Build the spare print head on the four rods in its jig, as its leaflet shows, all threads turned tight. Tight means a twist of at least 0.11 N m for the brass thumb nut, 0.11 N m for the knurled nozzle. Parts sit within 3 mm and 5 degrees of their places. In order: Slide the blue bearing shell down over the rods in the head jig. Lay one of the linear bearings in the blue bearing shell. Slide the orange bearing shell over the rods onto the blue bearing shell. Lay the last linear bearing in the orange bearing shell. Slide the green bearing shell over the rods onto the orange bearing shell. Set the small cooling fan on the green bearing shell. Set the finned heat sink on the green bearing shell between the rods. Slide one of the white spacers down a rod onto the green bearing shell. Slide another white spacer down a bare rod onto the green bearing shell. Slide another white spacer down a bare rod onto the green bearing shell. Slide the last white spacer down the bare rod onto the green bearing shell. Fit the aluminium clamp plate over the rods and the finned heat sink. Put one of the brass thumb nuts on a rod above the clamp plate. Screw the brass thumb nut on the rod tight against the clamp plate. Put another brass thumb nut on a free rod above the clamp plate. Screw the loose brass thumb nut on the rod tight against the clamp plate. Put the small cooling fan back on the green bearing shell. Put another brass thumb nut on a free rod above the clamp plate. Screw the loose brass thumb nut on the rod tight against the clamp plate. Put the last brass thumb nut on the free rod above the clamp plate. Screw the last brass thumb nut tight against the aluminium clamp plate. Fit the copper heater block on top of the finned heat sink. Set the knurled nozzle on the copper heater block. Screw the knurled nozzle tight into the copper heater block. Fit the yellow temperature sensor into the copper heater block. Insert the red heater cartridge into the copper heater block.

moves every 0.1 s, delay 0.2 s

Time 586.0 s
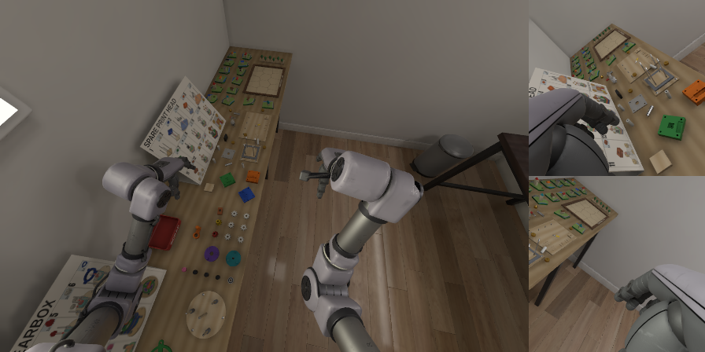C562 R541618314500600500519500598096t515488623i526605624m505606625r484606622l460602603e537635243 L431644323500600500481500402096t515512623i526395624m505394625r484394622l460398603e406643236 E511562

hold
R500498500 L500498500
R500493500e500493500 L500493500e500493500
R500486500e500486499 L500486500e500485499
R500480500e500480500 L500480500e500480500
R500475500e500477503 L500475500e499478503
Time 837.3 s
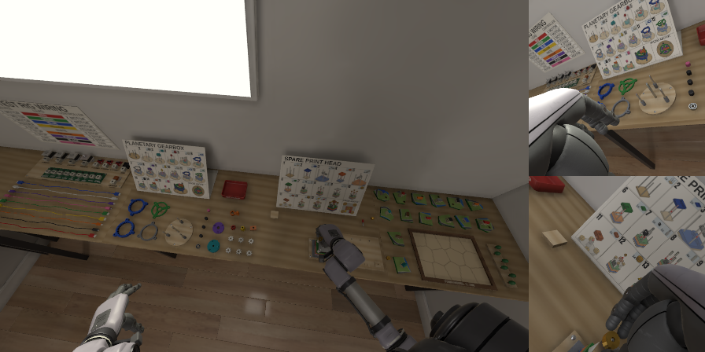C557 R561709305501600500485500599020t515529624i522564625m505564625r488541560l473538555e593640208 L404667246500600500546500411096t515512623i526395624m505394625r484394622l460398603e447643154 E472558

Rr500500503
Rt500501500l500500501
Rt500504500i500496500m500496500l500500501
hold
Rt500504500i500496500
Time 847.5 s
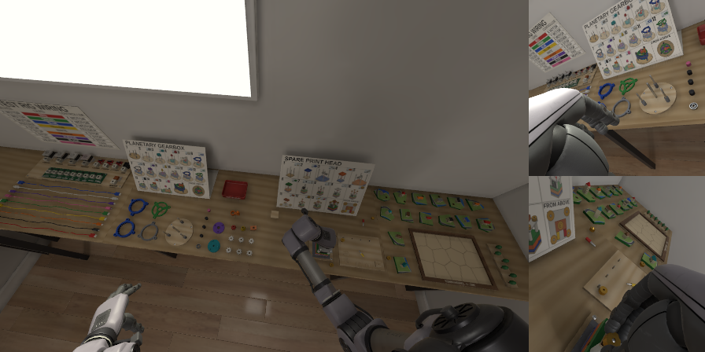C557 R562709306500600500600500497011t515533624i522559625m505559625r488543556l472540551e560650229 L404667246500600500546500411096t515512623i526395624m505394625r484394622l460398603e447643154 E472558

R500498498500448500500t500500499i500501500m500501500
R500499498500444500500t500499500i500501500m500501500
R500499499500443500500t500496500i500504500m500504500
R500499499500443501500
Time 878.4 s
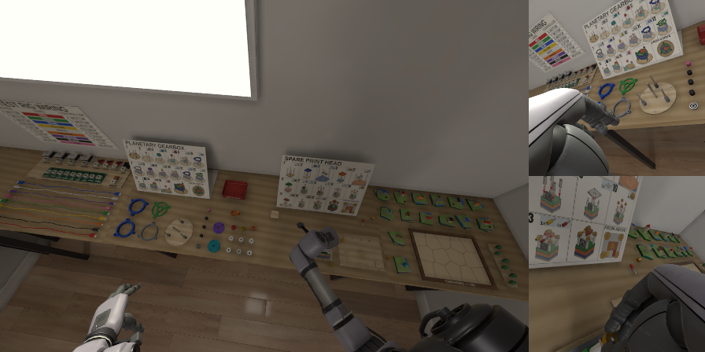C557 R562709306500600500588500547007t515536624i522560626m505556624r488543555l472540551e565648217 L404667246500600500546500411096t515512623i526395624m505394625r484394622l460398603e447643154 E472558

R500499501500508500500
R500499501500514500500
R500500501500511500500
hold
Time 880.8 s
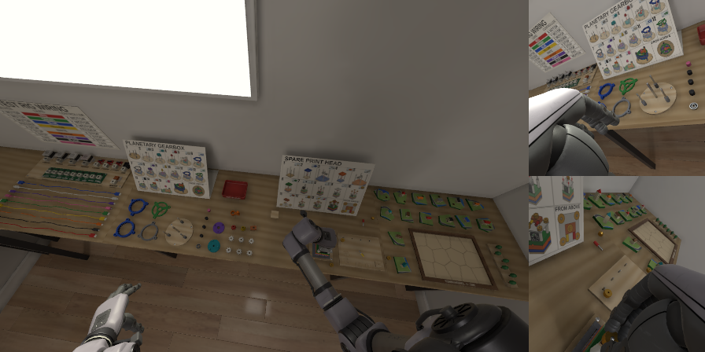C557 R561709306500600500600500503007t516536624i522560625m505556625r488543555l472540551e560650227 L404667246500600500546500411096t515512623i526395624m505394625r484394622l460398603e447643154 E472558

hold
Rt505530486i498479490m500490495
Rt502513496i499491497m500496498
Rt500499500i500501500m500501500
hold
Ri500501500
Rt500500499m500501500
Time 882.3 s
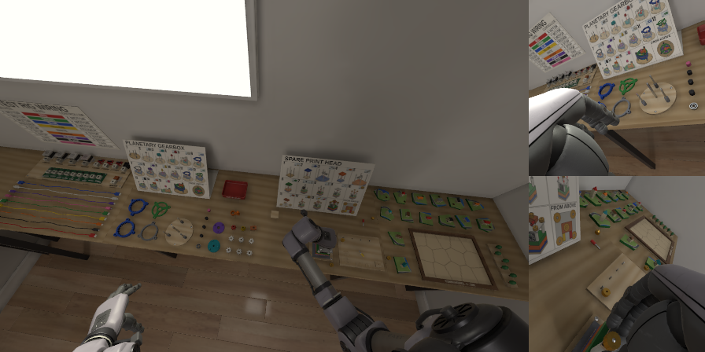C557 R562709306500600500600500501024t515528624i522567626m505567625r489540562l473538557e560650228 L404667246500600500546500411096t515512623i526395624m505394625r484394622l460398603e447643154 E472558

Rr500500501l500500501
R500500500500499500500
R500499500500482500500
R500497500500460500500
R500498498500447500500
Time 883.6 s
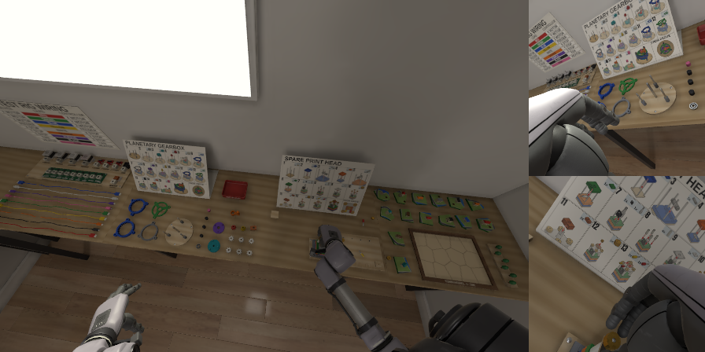C557 R561709305500600499506501600022t515528624i522565626m505565625r489540566l473538559e587641207 L404667246500600500546500411096t515512623i526395624m505394625r484394622l460398603e447643154 E472558

hold
R500500500500500500500
hold
Ri500498499
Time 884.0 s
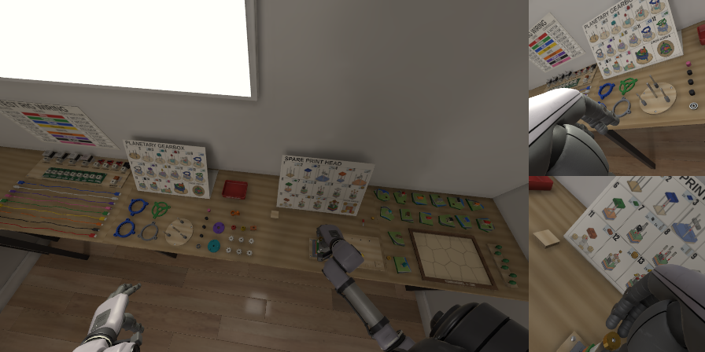C557 R562709305500600500493500600022t515528624i522565626m505565625r489540566l473538559e592640207 L404667246500600500546500411096t515512623i526395624m505394625r484394622l460398603e447643154 E472558

Rt500504500i499494499m500496500
Ri500495500
Rt500504500m500496500
Rt500504500i500501500m500496500
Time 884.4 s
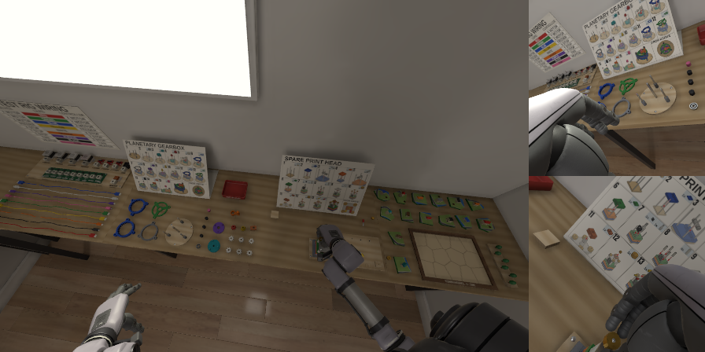C557 R561709305500600500493500600017t515530624i522562625m505563625r489540566l473538559e592640207 L404667246500600500546500411096t515512623i526395624m505394625r484394622l460398603e447643154 E472558

Rt500504500m500496500
Rt500503499i500497499m500499499
Rt502517494i499489497m500492496r500500498l500500498
Rt503530486i499483494m500485492r500500497
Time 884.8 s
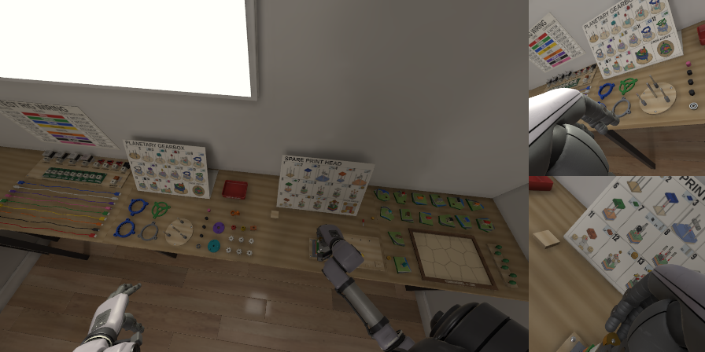C557 R561709305500600500493500600013t515533625i522562625m505560626r489540566l473538559e592640207 L404667246500600500546500411096t515512623i526395624m505394625r484394622l460398603e447643154 E472558

Rr500500497l500500497
Rt503526488i499487495m500487493r500500497
Rt504528486i499486494m500485492r500500497l500500498
Rt505531485i499484494m500483491r500500497l500500498
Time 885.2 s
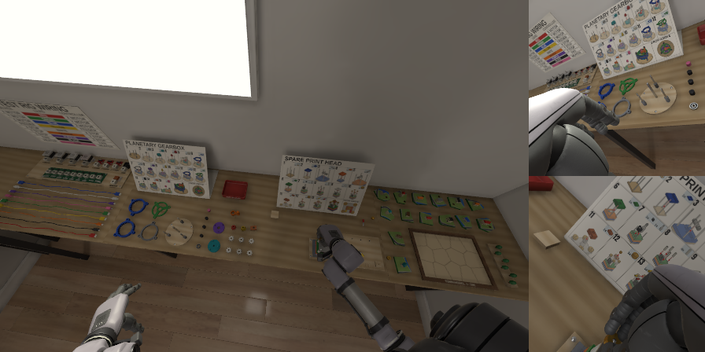C557 R561709305500600500493500600008t515536623i521558625m505560625r489540563l473538557e592640207 L404667246500600500546500411096t515512623i526395624m505394625r484394622l460398603e447643154 E472558

Rt505528485i499487494r500500497l500500498
Rt505529485i499486494r500501497l500501498
Rl500501498
Rr500501498l500501498
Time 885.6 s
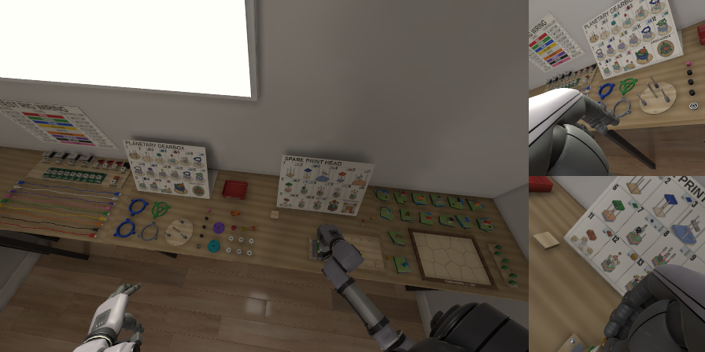C557 R561708306499600500493500600001t515541622i521555624m505559624r489540559l473538554e592640207 L404667246500600500546500411096t515512623i526395624m505394625r484394622l460398603e447643154 E472558

hold
hold
R501502500t505528484r500502499l500501499
R501501500
R501500500
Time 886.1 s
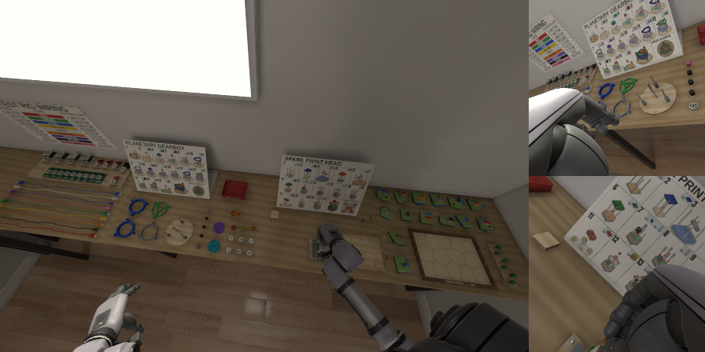C557 R561708306499600500493500600001t515541622i521555624m505559624r488541556l472539552e592640207 L404667246500600500546500411096t515512623i526395624m505394625r484394622l460398603e447643154 E472558

R501499500
R501497500
R501496500
R500495500t505525487i499488495m500486493
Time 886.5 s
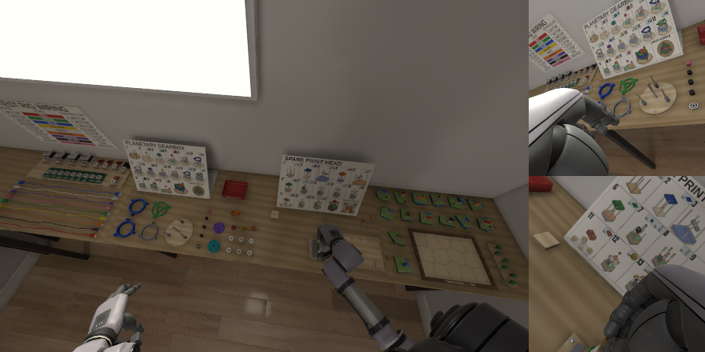C557 R561708306499600500493500600001t514541622i521555624m505559624r488543556l472540551e592640207 L404667246500600500546500411096t515512623i526395624m505394625r484394622l460398603e447643154 E472558

R500494501t506528485i499487494m500484492
R500493501
R500492501
R500491500t506528484
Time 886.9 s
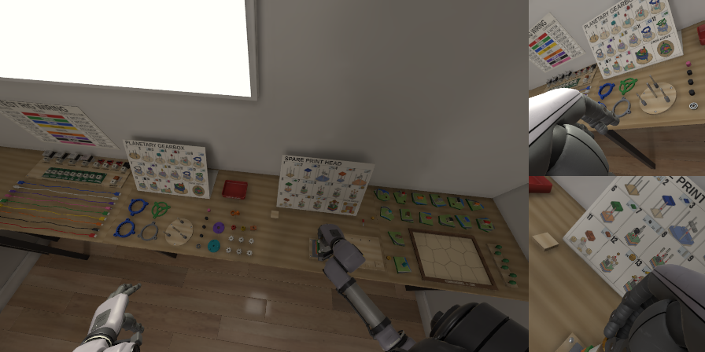C557 R562706305500600500493500600001t514541622i521555624m505559624r488543556l472540551e593639207 L404667246500600500546500411096t515512623i526395624m505394625r484394622l460398603e447643154 E472558

R500493500
R500496500
R500497501
Rt506524487
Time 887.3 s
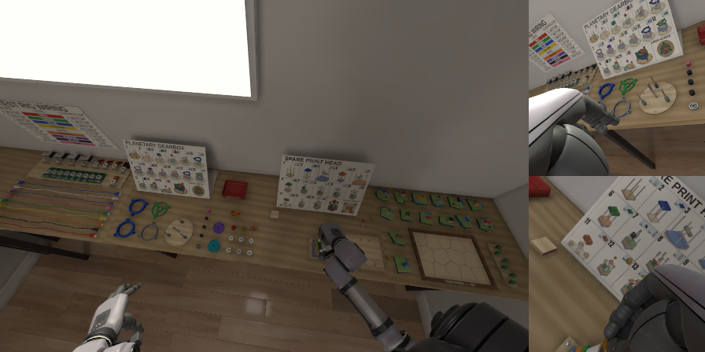C557 R562703305500600500493500600000t512541622i521553623m505559625r488543556l472540551e594639207 L404667246500600500546500411096t515512623i526395624m505394625r484394622l460398603e447643154 E472558

R500501500t506522488i499486494m500487494
R500501499500501500500t506520490i499487494m500488494
R502500499500506500500t504509496i500494497m500495497r500499503l500499502
R503498499499511500500t502491503i501506501m500506501r500497506l501498505
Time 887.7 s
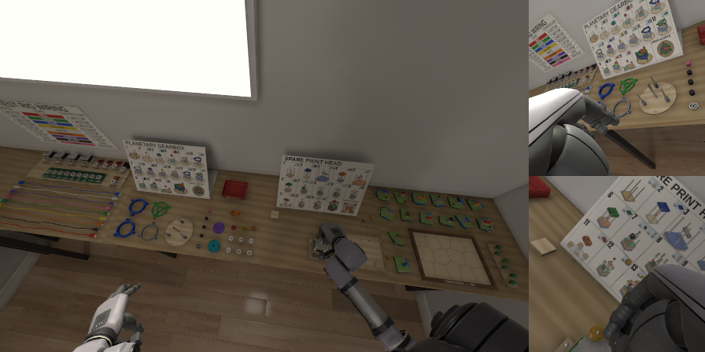C557 R562703306500600500493500600000t513549619i521553623m505553623r488543556l472540551e594639207 L404667246500600500546500411096t515512623i526395624m505394625r484394622l460398603e447643154 E472558

R504498499499514500500t502481505i501512502m500512502r500499506l500499506
R504497499500516499500i501511502r500498507l500499505
R505498499500515499500t500488502r500499505l500499504
R503498499500513500500
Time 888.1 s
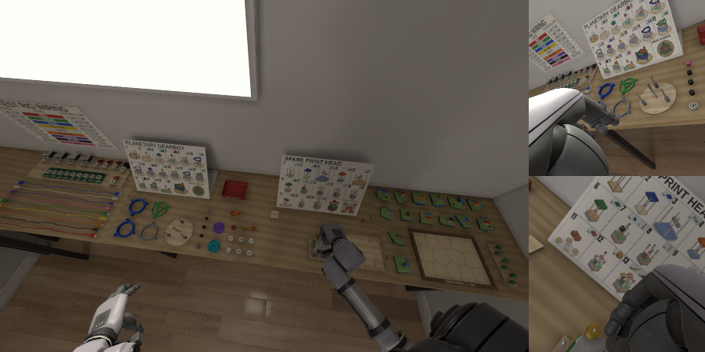C557 R562702305499600499504501600000t514544621i521556624m505556623r488541560l473538555e591640206 L404667246500600500546500411096t515512623i526395624m505394625r484394622l460398603e447643154 E472558

R503498499500510500500
R502499499500506499500
R501500500500503499500
R500500500500501500500
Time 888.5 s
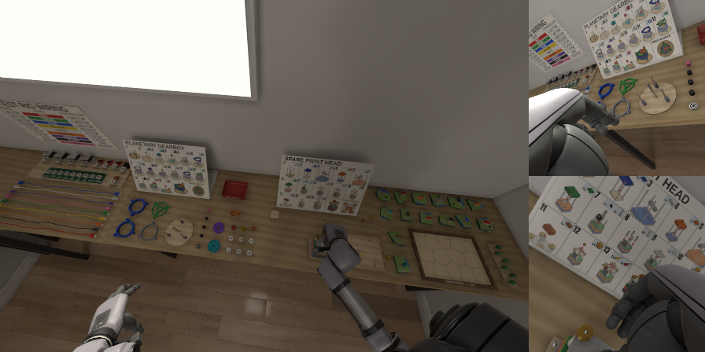C557 R564701305500600500524500597021t515529624i522565625m505565625r489540566l473537559e587641205 L404667246500600500546500411096t515512623i526395624m505394625r484394622l460398603e447643154 E472558

hold
R500500500
Ri500501500
Rt500494502i501508502m500504501r500500502
Rt500481503i502522503m500516503r501497517l501498508
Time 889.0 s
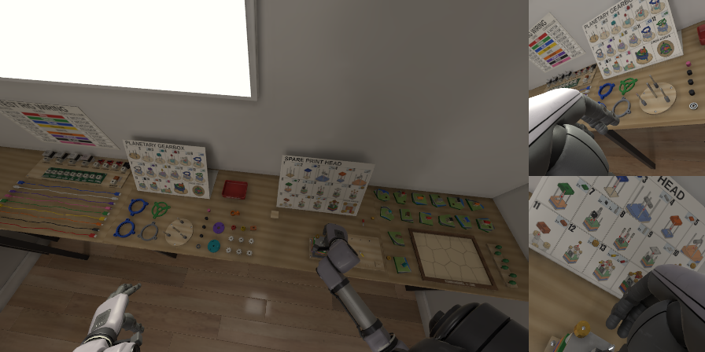C557 R564701305500600500528500596022t515528624i522565625m505565625r489540566l473537560e586641205 L404667246500600500546500411096t515512623i526395624m505394625r484394622l460398603e447643154 E472558

Rt500469501i503529501m500525503r499517544l500504532
Rt500468497i503526497m500534499r497550551l494532547
Ri502518496r495564533l488559534
Rt500490497m500514497r496541510l488556509
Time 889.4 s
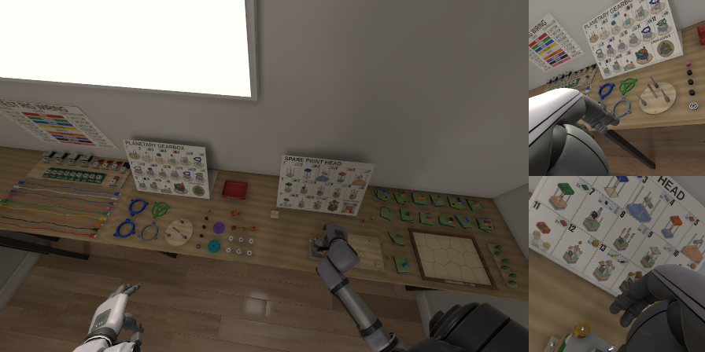C557 R564701305500600500528500596071t515503626i525593628m505586628r489546602l474537584e586641205 L404667246500600500546500411096t515512623i526395624m505394625r484394622l460398603e447643154 E472558

Rm500505499r498519499
Rr499509499l497512495
hold
R496497498499499497500t500508502i500497501m500497500r500497499l500499501
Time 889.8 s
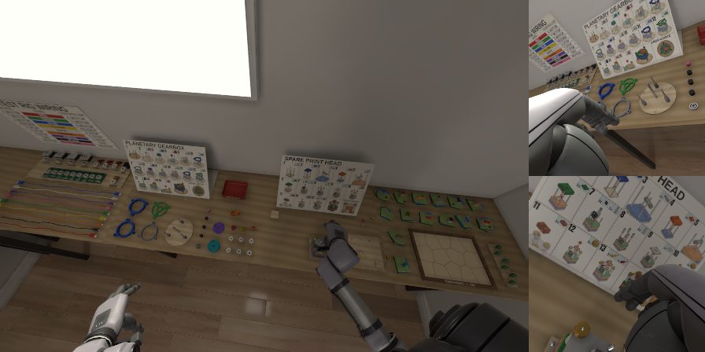C557 R565701305500600500528500596096t515489623i526605624m505606625r484601622l461599605e586641205 L404667246500600500546500411096t515512623i526395624m505394625r484394622l460398603e447643154 E472558

R485489495497497489500t500509502i500495501m500495500r500496500l501496502
R479485494497496486500r500496500
R485490496498498491500i500495500m500495500r500495500
R497497498499499497500i500496500m500496500
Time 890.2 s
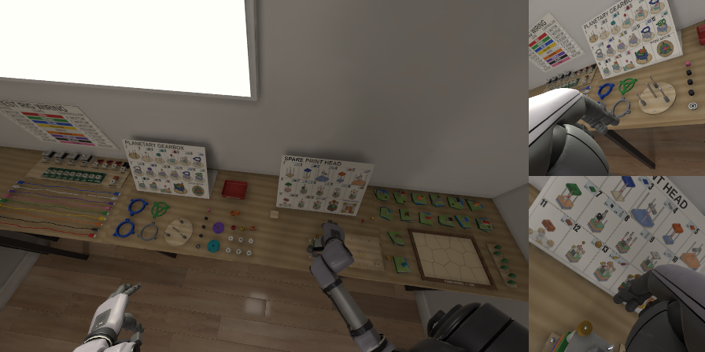C557 R562699304507600498526500596093t515494624i526602625m505603625r484601622l461599605e579642204 L404667246500600500546500411096t515512623i526395624m505394625r484394622l460398603e447643154 E472558

Rt500499500i500498500m500501500
R500500500t500507501i500497501m500499500l501498501
R500503500t500501500i500499500m500497500l500501499
R502511500t500507501i500496501m500498500l500499500
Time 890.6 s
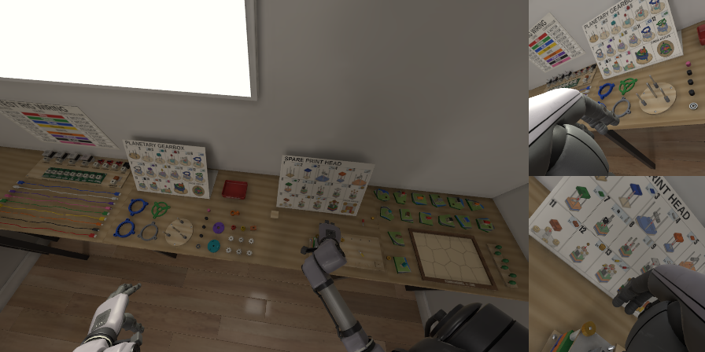C557 R559697303515599496524500597087t515497625i525597626m505600626r485597622l461597606e571643203 L404667246500600500546500411096t515512623i526395624m505394625r484394622l460398603e447643154 E472558

R503518499t501518501i499490501m500495500l500499501
R503523499t500498500i500501500m500499500
R504527499t500491499
R504527499t500488498i501506499
